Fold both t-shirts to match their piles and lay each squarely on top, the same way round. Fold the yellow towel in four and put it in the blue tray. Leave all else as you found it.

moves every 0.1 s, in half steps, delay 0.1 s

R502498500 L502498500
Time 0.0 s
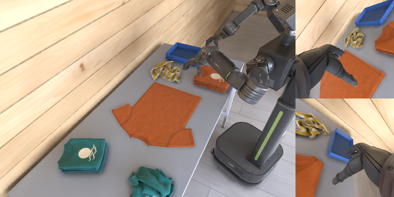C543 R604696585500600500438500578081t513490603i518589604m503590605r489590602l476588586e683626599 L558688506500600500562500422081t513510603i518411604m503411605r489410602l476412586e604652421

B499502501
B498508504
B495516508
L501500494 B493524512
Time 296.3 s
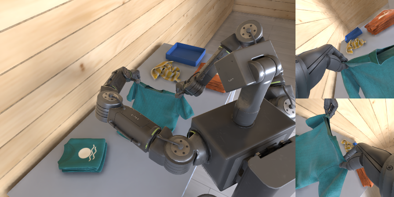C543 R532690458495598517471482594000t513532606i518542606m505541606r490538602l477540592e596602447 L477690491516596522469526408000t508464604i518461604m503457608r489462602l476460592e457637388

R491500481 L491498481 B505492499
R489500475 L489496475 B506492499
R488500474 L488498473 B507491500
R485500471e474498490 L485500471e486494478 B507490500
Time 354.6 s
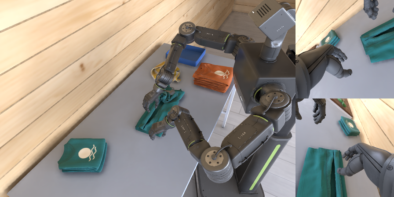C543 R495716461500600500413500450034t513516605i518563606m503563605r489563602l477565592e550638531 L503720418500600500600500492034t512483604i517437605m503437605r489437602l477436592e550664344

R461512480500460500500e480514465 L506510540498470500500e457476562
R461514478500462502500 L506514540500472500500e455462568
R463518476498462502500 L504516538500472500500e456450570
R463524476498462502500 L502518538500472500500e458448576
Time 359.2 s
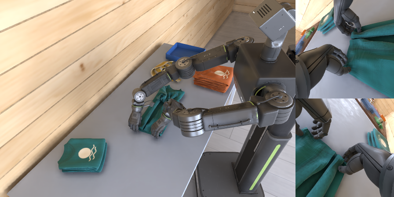C543 R475741448505599512466513407020t513523604i517559605m503553605r489552602l477553592e543668490 L503741437506600503591494542017t512475605i518443605m503448605r489448602l476446592e535655383

Rt500505500i500496500m500495500r500495500l500495500 L508508504t500495500i500503501m500505500r500505500l500506500
R507506510t500505500i500496500m500495500r500495500l500495500 L510508503t500495500m500505500r500505500l500506500
Rt500505500i500496500m500495500r500495500l500495500 L510508503t500495500i500499501m500505500r500505500l500506500
Rt500506500i500496500m500494500r500495500l500495500 Lt500495500i500498500m500506500r500505500l500506500
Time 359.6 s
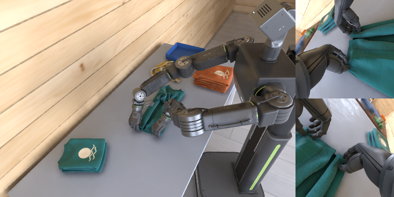C543 R475741449505599512466513407012t513527605i517555605m503548606r489546602l477547592e543668491 L503741437506600503591494542008t513470605i518445605m503454606r489454602l477454592e535656383

R504506506t500506499i500496500m500494499r500495500l500495500 Lt500494500m500506500r500506500
Rt500504499i500496500m500493499r500495500l500496500 Lt500494500m500506499r500505500
Rt500502499i500495500m501498499 Lt500492499
Ri500495500 Lt500490497i500503500m501505498r500497500l501496500
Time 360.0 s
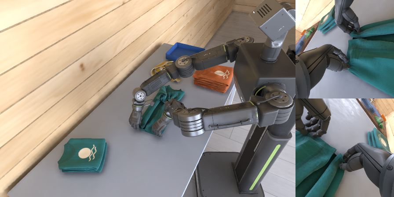C543 R475741450505599513466513407005t513530605i517551605m503544606r489540602l476541592e543668492 L504741438506600503591494542004t513467606i518443605m503458607r489460603l476460592e535656383

Ri500495500 Lt502477490i500511497m501509495r500497500l500497500
Ri500494500 Lt503466483i499517495m502512494r500499500l500499500
Ri500494500 Lt503468482i499516494m502512493
Ri500493499
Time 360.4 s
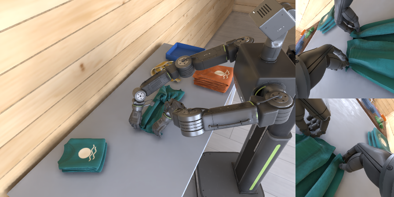C543 R475741450505599513466513407004t513529605i517547606m504544606r489538602l476540592e543668492 L504741438506600503591493541000t515459604i518447604m502461605r489459602l477457592e535656383

Rt499503499i500496499 Lm502509495
Rt501516495i500491497m500495498
Rt502527488i499485493m500492496
R504500504t504534483i498481491m500490495 L502502500498500500500
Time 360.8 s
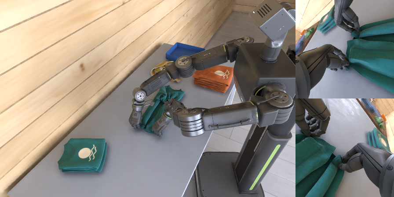C543 R475741450505599513466514407002t513529605i518543606m504543606r489538602l476540592e543668492 L504741438506600503591493541000t515458604i517446605m504462606r489460602l477458592e535656383

R504492504496500502500 L502496500498500502500
R502484504494500502500 L502486500498500504500
R504476504492500502500t504533483i498479490m503491496 L504478500498500504500t502472483e496482506
R506468504490502505500 L506468502498500506500e496476504
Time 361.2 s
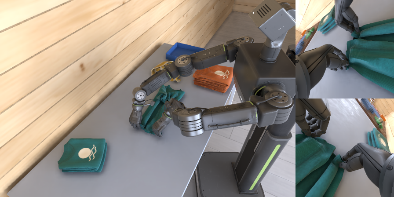C543 R475740450504599512466512407000t513532605i518544606m501541605r489538602l476540592e543668495 L504740438505600502591494541000t515458604i517446605m504462605r489460602l477458592e535655383

R508462504488502505500t504533482m502491495 L506464504
R508462506488500505500 L506464504498500504500
R508464508488500503500 L504466504496500504500e498476506
R506468508490500503500 L504470504e497468516
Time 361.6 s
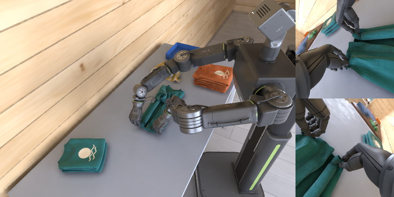C543 R476735451502600506465506407000t514532605i519544606m506541606r489538602l476540592e543665503 L505735438502600501591497541000t515457604i517446605m504463605r489460602l477458592e534651383

R506470508490500503500 L504472506498500504500e497464518
R506476506 L504478504
R506484504496500502500
hold
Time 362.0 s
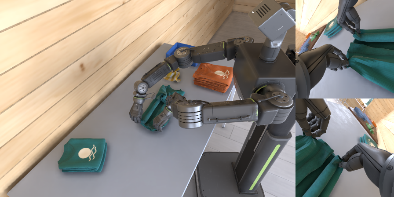C543 R476730452500600501465501406000t514532605i519544606m506541606r489538602l476540592e543663508 L505731439500600500591500541000t515457604i517446605m504463605r489460602l477458592e534646385

R504496500 L502496500
hold
R502498500
hold
hold
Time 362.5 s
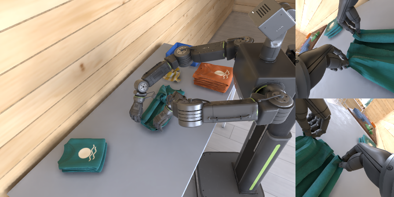C543 R476730452500600500465500406000t514532605i519544606m506541606r489538602l476540592e544663510 L505730439500600500591500541000t515457604i517446605m504463605r489460602l477458592e534645385

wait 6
R504488504 L504488502e498488508
R506478508e497482510 L504478506e501474512
R509466512 L507466510e501458516
R511460513 L509462514e501462518
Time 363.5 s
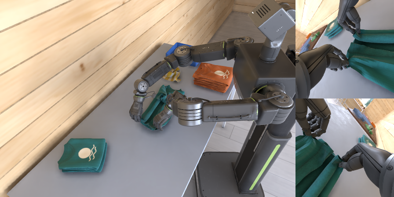C543 R476729452500600500465500406000t514532605i519544606m506541606r489538602l476540592e543662510 L505729440500600500591500541000t515457604i517446605m504463605r489460602l477458592e534644386

R513458517 L511458515e503454522
R513456519 L511456519e505450528
R513458523 L511456521e505456528
R513458525 L513456523e505464524
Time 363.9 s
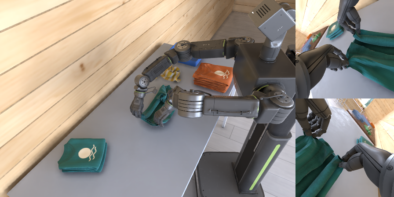C543 R478722455500600500465500406000t514532605i519544606m506541606r489538602l476540592e544657516 L506722442500600500591500541000t515457604i517446605m504463605r489460602l477458592e534636389

R515458527 L515458525e507462528
R518460529 L517462527498502500500e510460534
R518464529 L518464529e510464534
R518466529 L518468529e507476526
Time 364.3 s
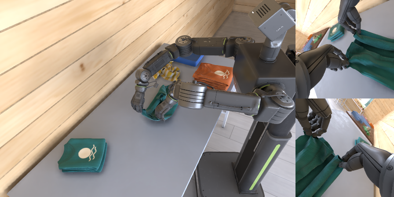C543 R480716459500600500465500406000t514532605i519544606m506541606r489538602l476540592e545652522 L508716446500600500591500541000t515457604i517446605m504463605r489460602l477458592e535629394

R517470527 L518470529500502500500e507480522
R515474523 L515474525
R511482515 L511482517
R508490508
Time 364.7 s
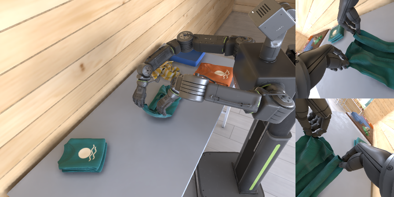C543 R482711464500600500465500406000t514532605i519544606m506541606r489538602l476540592e548649527 L511711451500600500592500540000t515457604i517446605m504463605r489460602l477458592e536625398

hold
hold
hold
hold
hold
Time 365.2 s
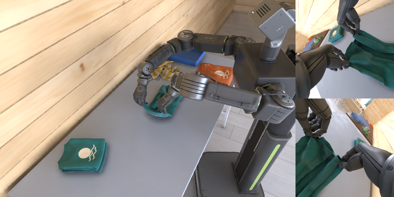C543 R483710465500600500465500406000t514532605i519544606m506541606r489538602l476540592e548649528 L511710453500600500592500540000t515457604i517446605m504464605r489460602l477458592e537625399

B499497500
B495489500
B490476499
B485464499
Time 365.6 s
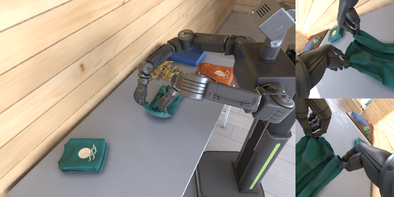C543 R484710467500600501465501406000t514532605i519544606m506541606r489538602l476540592e549649530 L512710454500600500592500540000t515457604i517446605m504464605r489460602l477458592e538625400

R507496512 B481454499
B478447498
B476443498
B475442498
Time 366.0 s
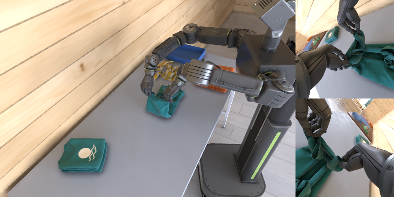C543 R494710489500600500464500407000t514532605i519544606m506541606r489538602l476540592e558649549 L522710476500600500592500539000t515457604i517446605m504464605r489460602l477458592e546625419

B476443498
B478448499
B482456499
B486466499
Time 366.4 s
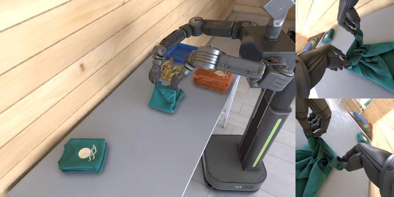C543 R505710512500600500464500407000t514532605i519544606m506541606r489538602l476540592e570649572 L534710499500600499592501539000t515457604i517446605m504464605r489460602l477458592e557625442

B491478499
hold
hold
hold
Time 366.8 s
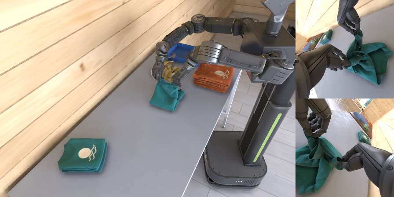C543 R509710520500600500464500407000t514532605i519544606m506541606r489538602l476540592e575649581 L537710507500600499592500539000t515457604i517446605m504464605r489460602l477458592e562625452

hold
hold
hold
hold
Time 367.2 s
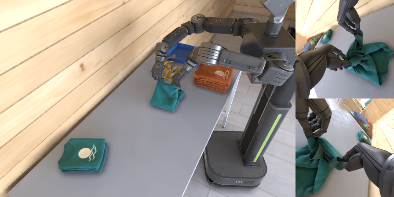C543 R508710519500600500464500407000t514532605i519544606m506541606r489538602l476540592e575649582 L537710506500600500592500539000t515457604i517446605m504464605r489460602l477458592e562625452

hold
hold
hold
hold
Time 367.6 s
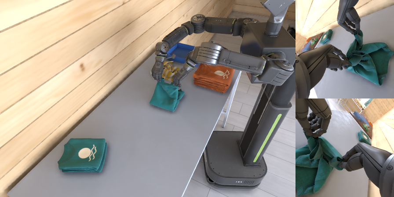C543 R508710519500600500464500407000t514532605i519544606m506541606r489538602l476540592e575649582 L537710506500600500592500539000t515457604i517446605m504464605r489460602l477458592e562625452

hold
hold
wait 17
R506502508498500502500 L504504506
R511508517494500502500 L509508513500502500500e496522506
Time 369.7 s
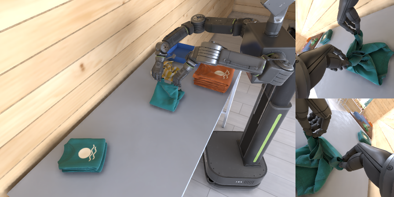C543 R508710519500600500464500407000t514532605i519544606m506541606r489538602l476540592e575649582 L537710506500600500592500539000t515457604i517446605m504464605r489460602l477458592e562625452

R514514525492500502500 L511514521e495534510
R514518531490500505500 L512518525e495538510
R514520531490502505500 L512522525502502500500e495540512
R516524533488502505500 L512524525502504500500e497538518
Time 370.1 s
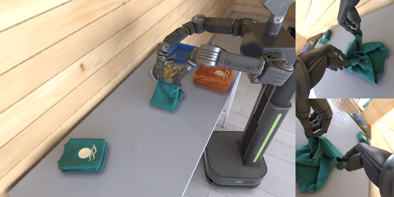C543 R510712523499600496464496407000t514532605i519544606m506541606r489538602l476540592e577651586 L538712509500600499592500538000t515457604i517446605m504464605r489460602l477458592e561629454

R516526531488502505500 L511526523e497540514
R516530529486502505500 L511528521502504502500
R512530527486502505500 L511530519502504500500
R512530525486502505500 L509530517500506500500
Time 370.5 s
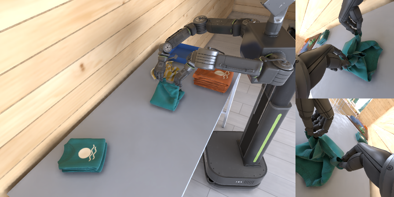C543 R512716528496599490463489408000t514532605i519544606m506542606r489538602l476540592e582655591 L540716513500600500593500537000t515457604i517446605m504464605r489460602l477458592e561634456

R509530521488502505500 L507530516
R509526517490502505500 L507526512500504502500e501532510
R507518512 L504518508
hold
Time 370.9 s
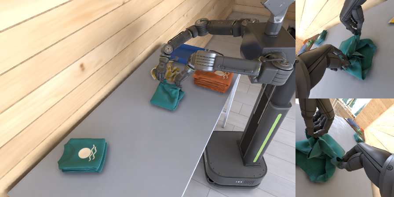C543 R513721532493598483463481409000t514532605i519544606m506542606r489538602l476540592e585661594 L541721516500600500594500534000t515457604i517446605m504464605r489460602l477458592e561639459

hold
hold
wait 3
R502498496
hold
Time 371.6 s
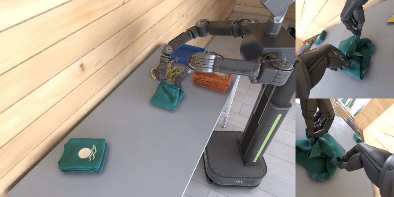C543 R513722532492598482462480410000t514532605i519544606m506542606r489538602l476540592e586662594 L541722517500600500594500534000t515457604i517446605m504464605r489460602l477458592e561641459

hold
hold
R502498498498500500500
hold
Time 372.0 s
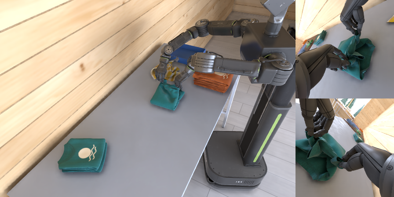C543 R513722532492598482462480410000t514532605i519544606m506542606r489538602l476540592e586662594 L541722517500600500594500534000t515457604i517446605m504464605r489460602l477458592e561641459

hold
R504506500 L504506498500502500500
R506514502 L506514500
R506522504 L508522501500504500500
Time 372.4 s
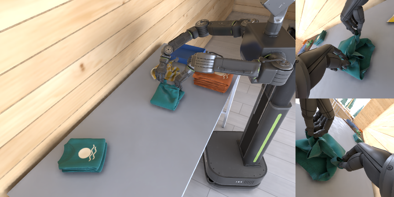C543 R513723532492598481463479410000t514532605i519544606m506542606r489538602l476540592e586663594 L541723517500600500594500533000t515457604i517446605m504464605r489460602l477458592e561641459

R506526506e500512494 L508526503500504500500e500530500
R506530506 L510530503500506500500e500536496
R506532504 L510530501502506500500e500536496
R506534502 L510532499502506500500e500536494
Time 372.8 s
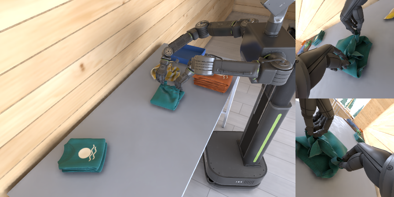C543 R514728533492598481462479410000t514532605i519544606m506542606r489538602l476540592e587664594 L542727518500600500595500531000t515457604i517446605m504464605r489460602l477458592e561645460

R506532502 L508530500500506500500e502536496
R506530502 L506528498500506500500e502534496
R504526500 L506524498e502526494
Le502522498
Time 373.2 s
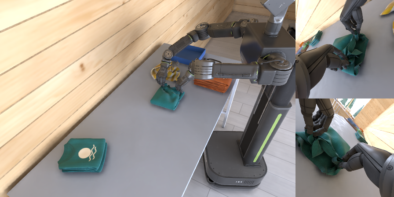C543 R515733534493598480462479410000t514532605i519544606m506542606r489538602l476540592e587667593 L543732518500600500596500528000t515457604i517446605m504465604r489460602l477458592e561650459

R504508498 L504508498
hold
L502500498
hold
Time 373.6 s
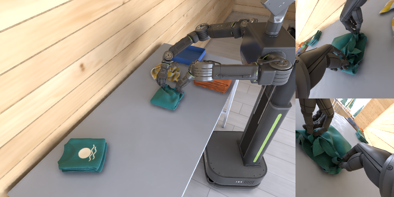C543 R515735534492598481462479410000t514532605i519544606m506542606r489538602l476540592e587669592 L543734518500600500596500527000t515457603i517445605m504470601r489460602l477458592e561653458

Lm500501499
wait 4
R502498500t502529485i497482491m498492495r500502500l500502500 Lt502477486i500515495m500498501r500498500l500498500
R502496500502500500500t500512494i499497498m497504499r499509501l497510502 L504498498500502500500t499496497i501505499m499485505r500490501l498490501
R502496502t498489500i499517501m498520501r498527502l498524501 L504496498500502502500t498522502i501492501m499469506r499475502l498479501
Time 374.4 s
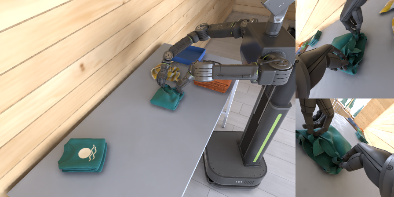C543 R515735534492598481462479410000t514532605i519544606m506542606r489538602l476540592e587669592 L543734518500600500596500527000t515456603i517445605m504470601r489460602l477458592e561653458

R504494502t498477500i500523499m499524500r500528500l500525500 L506496500t498533502i501486501m499466504r500477500l500478500e500492506
R504496502502500500500t499473500i499522498r501517499 Lt498532501i500485500m500476501r501485499l502481499
R504496500t500484500i499512498m500511499r502507498l501509499 L506496500i500492500m500488499r501493498l502490499
R504496500502500500500t500495500r501504499l502505499 L504496500500500502500t500507499m500495499r500495499l501495499
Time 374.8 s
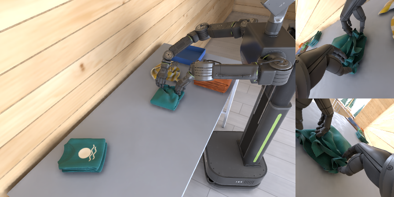C543 R515734535492598482462480409037t513515605i518565606m503564606r489565603l475566593e587668593 L544734518499600500597501526036t513483605i518433606m503436606r489436603l476434593e561652459

R504494500 L506496500
R504494500502500500500 L506496500r500498500
R504494502 L506496500l500499500e500492506
R504496502502500500500 L506494502498502502500e503492512
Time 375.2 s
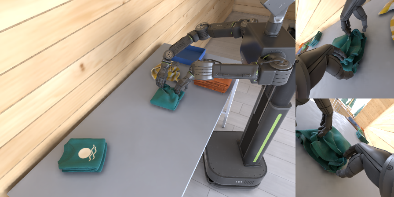C543 R515734535493598482462481409047t513509604i517569605m503569605r490569602l477570592e587667593 L544733518498600500596502526047t513490604i518431606m503431605r489431602l477430592e561651459

R504496502 Le503492512
R504496502502500500500 L504494502
R506496502 L506496500
R504494502502500498500 L506496500500500502500
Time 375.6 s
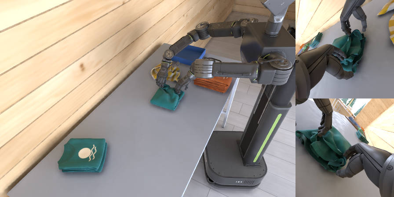C543 R516733536493598483462482409047t513510604i517569605m503569605r490569602l477571592e588667594 L545733519498600499597503525047t513490604i518431606m503431605r489431602l477429592e562650461

Le500494504
R504496500
hold
hold
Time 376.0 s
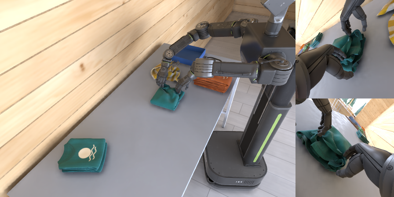C543 R516733536494598484462483409047t513510604i517569605m503569605r490569602l477571592e588666594 L545732519497600499597503525047t513490604i518431606m503431605r489431602l477429592e562649461

hold
R501494492502500500500t500498500i500502501m500502500r500502500l500503500 L500496498500500502500t500503500i500498500m500497500r500497500l500497500
R501492488t500496500i500504501m500504500r500505500l500505500 L498494496500500504500t500504500i500496500m500496500r500495500l501498500
R501490484t500496500m500504500r500504500 L494492496498500506500t500504500m500496500r500496500e502490508
